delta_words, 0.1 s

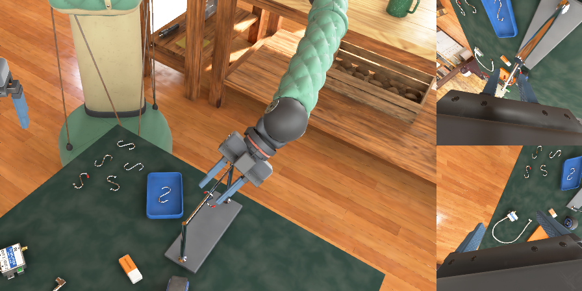R -363 552 553, 0 100 0, 99 0 12, 110. L 49 707 543, -64 68 -36, 76 47 -46, 39. Camera 843, 6 72 69, 100 -9 0

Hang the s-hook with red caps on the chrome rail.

R tipaway 0 L right 1 up 1 tipaway 0
